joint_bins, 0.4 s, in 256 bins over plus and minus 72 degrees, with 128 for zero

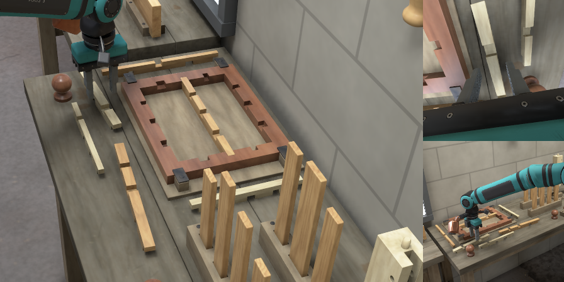R joints -10 24 89 1 66 -64, 866 156 752, 0 0 -100, -96 27 0, 43. Camera 139 -931 1662, 55 55 -63, 74 -67 5

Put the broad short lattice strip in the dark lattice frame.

128 129 130 128 125 128 100
